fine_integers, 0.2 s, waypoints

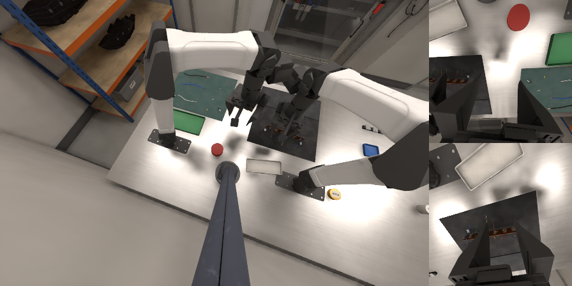R 203 -145 93, -7 0 -100, 9 100 0, 51. L 196 25 137, 1 -1 -100, 26 97 -1, 75. Camera -107 18 617, 34 12 -93, 33 -94 0
20291,-14541,9301,-1364,-30676,-21,5128,19615,2536,13660,4023,31014,-158,7500

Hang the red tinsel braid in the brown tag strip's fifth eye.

20251,-14531,11407,-1437,-30772,-3,7500,19636,2523,13647,4009,31019,-162,7500
